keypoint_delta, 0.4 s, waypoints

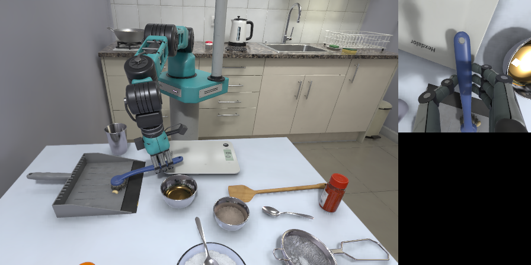R -101 418 533, 10 98 14, 43 8 -90, 17, tips 0 -16 122, 19 16 123, 0 16 123, -19 14 123. Camera 465, 1 50 87, 100 -3 0

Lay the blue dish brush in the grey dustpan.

R486484500496503483486500511t500515493i500492498m500491497r500491496
